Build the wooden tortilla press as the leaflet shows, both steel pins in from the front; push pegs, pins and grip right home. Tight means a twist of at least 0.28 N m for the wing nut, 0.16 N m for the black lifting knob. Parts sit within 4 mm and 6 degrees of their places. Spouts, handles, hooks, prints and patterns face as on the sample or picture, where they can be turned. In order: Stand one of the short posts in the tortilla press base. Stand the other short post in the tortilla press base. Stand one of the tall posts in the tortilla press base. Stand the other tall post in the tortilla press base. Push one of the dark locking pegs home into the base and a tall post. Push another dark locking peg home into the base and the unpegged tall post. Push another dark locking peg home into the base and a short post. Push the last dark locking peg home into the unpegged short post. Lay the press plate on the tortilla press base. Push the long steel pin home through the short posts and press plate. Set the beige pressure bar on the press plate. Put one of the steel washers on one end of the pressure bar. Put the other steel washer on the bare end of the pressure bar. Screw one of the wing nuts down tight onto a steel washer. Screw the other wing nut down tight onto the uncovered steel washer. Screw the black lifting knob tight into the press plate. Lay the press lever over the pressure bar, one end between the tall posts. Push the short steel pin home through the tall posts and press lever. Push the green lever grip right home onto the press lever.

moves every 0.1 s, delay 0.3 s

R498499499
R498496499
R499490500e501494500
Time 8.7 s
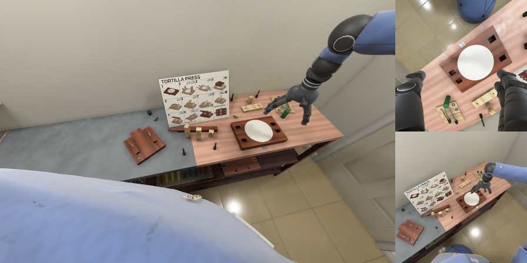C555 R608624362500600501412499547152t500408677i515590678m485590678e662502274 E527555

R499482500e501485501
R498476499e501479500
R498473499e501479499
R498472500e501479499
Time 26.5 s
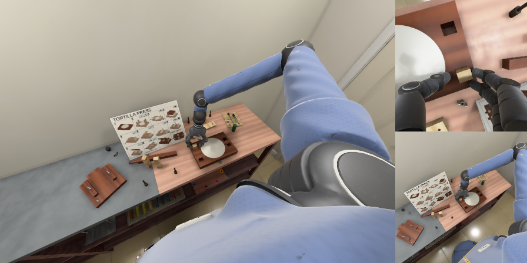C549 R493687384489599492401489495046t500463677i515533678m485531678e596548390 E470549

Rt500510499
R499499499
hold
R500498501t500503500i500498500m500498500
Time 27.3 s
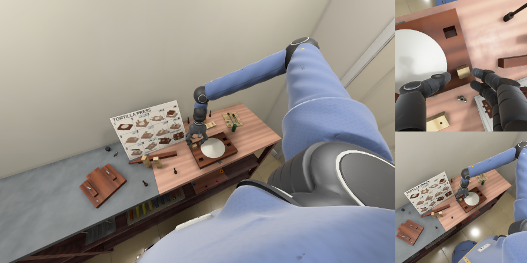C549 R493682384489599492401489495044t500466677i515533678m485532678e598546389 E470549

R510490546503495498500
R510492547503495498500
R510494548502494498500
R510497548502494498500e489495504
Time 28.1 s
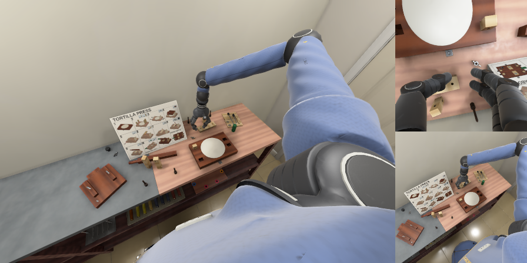C549 R501677420494600495402493480040t500468676i515530678m485531678e596540389 E470549

R510499544503495498500
R508499539503495498500
R506502528502496498500e487511505
R503504516502498499500e494518503
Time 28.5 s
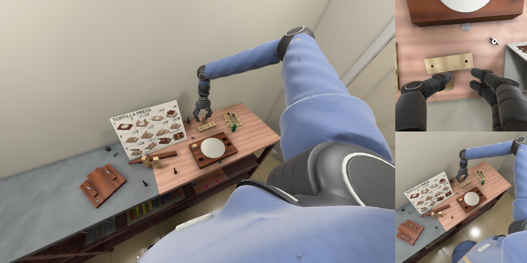C549 R507677442498600497404497472040t500468676i515530678m485531678e589538391 E470549

R502503506
hold
hold
R499499498
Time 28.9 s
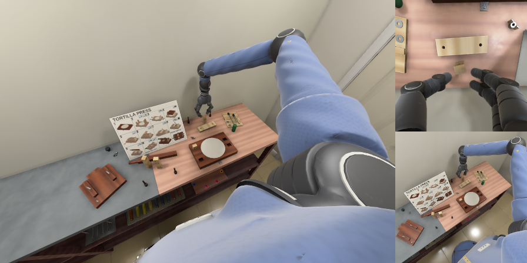C549 R510678456500600499406500466040t500468676i515530678m485531678e585541393 E470549

R499500498
R500505497
R501510496
R501514496
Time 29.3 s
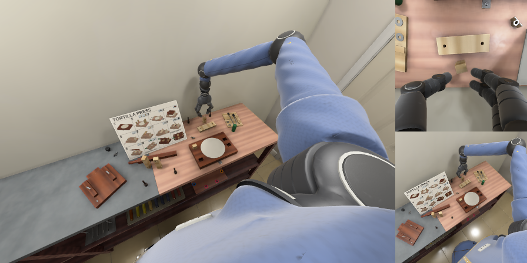C549 R510678456500600500406500466040t500468676i515530678m485531678e585542393 E470549

R501514497
R500513497
R500510498
R500504499
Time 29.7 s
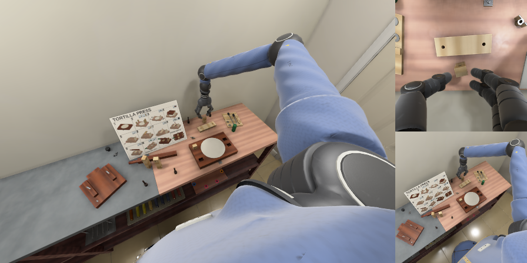C549 R510683455500600500406500467040t500468676i515530678m485531678e584545393 E470549

hold
hold
Rt500508500i500491500m500492500
Rt500511500i500488500m500488500
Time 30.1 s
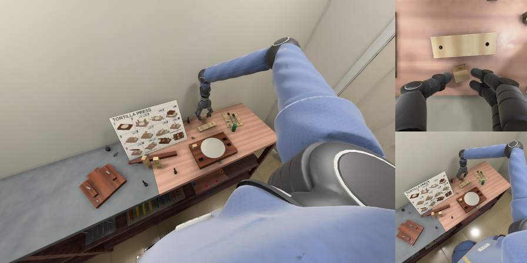C549 R511688455500600500406500467040t500468676i515530678m485531678e584547394 E470549

Rt500511500i500488500m500488500
Rt500503499i500497499m500498499
Rt500512495i500490496m500493497
R499499498t500522490i500481492m500486494
Rt500527487i500476490m500482492
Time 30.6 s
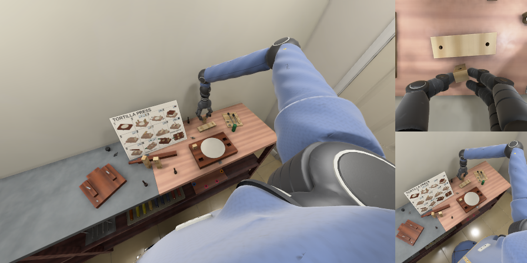C549 R511688455500600500406500467023t500476677i515522679m485521678e584547394 E470549

Rt500524489i500474489m500487494
Rt500523490i500469488m500492497
Ri500466486
Rm500497500
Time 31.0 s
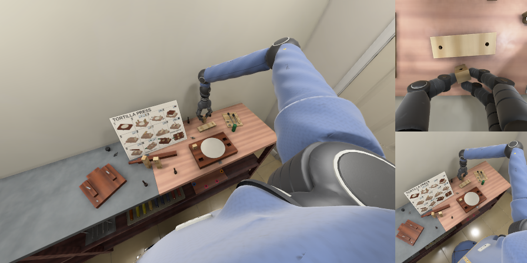C549 R511688455500600500406500467014t500481675i515524679m485511674e584547394 E470549

Rm500498500
hold
R500493498
R500483496500501499500
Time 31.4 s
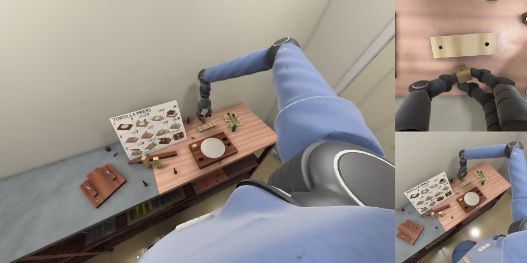C549 R511688455500600500406500467008t500484674i515526679m485502671e584547394 E470549

R499477488500502500500
R498478474500502501500e515489495
R497481462499503501500
R496482455499504501500
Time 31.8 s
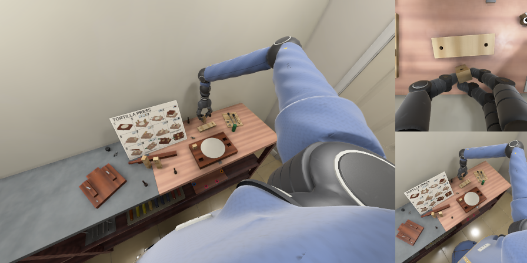C549 R511685454500600500406500467008t500484674i515526679m485502671e585546393 E470549

R496486451499504502500
R496488450498504502500t500521490i500465485m500498499
R496490450498504502500e518500492
R495493449498504502500e515499493
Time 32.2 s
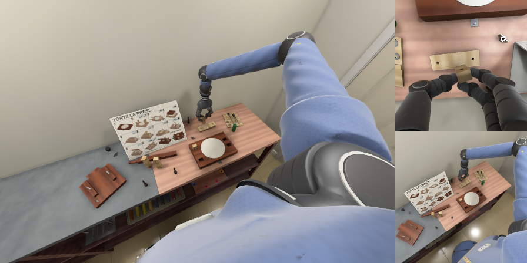C549 R509677440499600500404499472008t500484674i515526679m485502671e594542390 E470549

R496495448498504502500
R496497448497504502500
R496499449497504501500
R496499450498504501500e508505496
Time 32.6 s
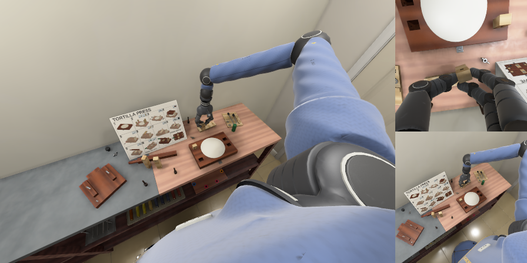C549 R507673418496600499403495478008t500483674i515526679m485502671e603541386 E470549

R496499449498504502500e509504495
R496499449498504502500t500520491e511506495
R496499449498504502500e508507496
R496499449498504502500e506507497
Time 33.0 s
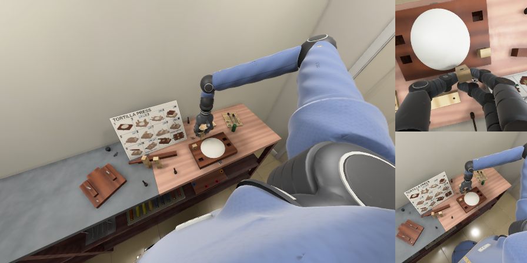C549 R505673396493600497402493484008t500483674i515526679m485502671e608543384 E470549

R497501453498504502500e503507498
R497502460498503501500
R497506470498502501500
R498512483
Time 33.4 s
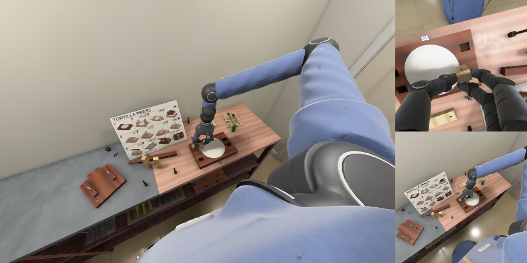C549 R503673373490599496401489491008t500483674i515526679m485502671e611545383 E470549

R500511493
R500504497i500464484
hold
hold
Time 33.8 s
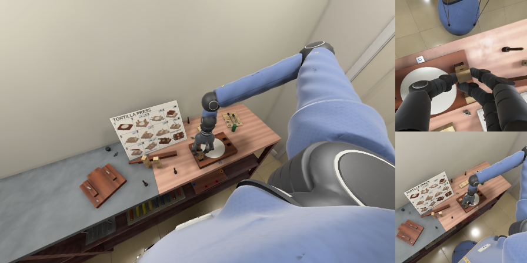C549 R502677361488599494401488495008t500483674i515526679m485502671e609549384 E470549

R500500499
R501502499500500499500
R501503499
R500504499
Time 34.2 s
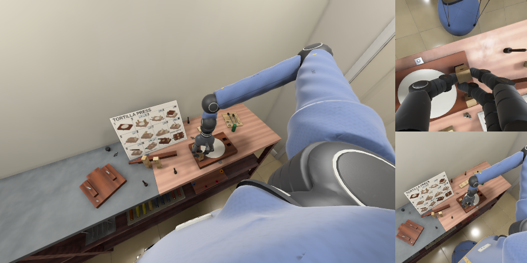C549 R502678360488599494401488494008t500483674i515526679m485502671e609550384 E470549

R500504499
R499503499
R499503498
R500504498
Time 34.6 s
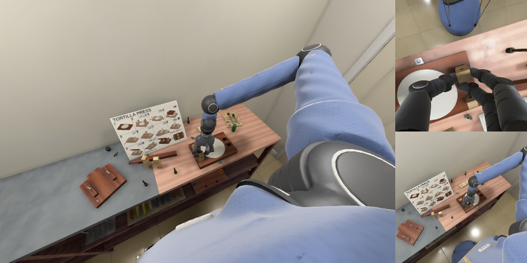C549 R503680360489599494401489495008t500483674i515526679m485502671e608551384 E470549

R500506498t500519492
R500508498
R500510499
R500510499e498503500
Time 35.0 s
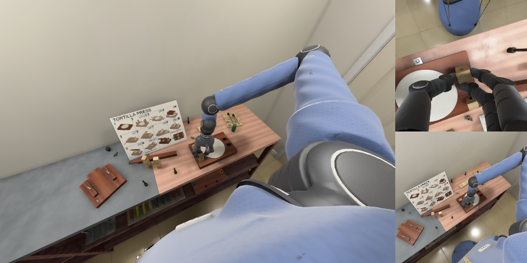C549 R503681361489599494401488494008t500483674i515526679m485502671e608551384 E470549

R499510498t500523488i500471489m500498499
R499510498
R500510497
R500510497
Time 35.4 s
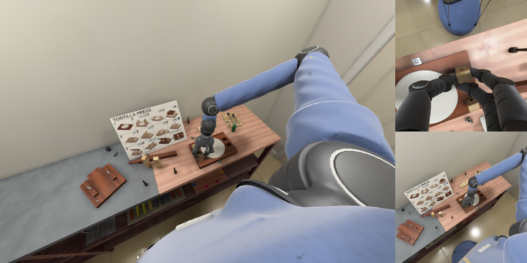C549 R503683361489599493401488495008t500483674i515525679m485502671e608552385 E470549

R500510498
R500511498500500499500
R500512498
R500512497
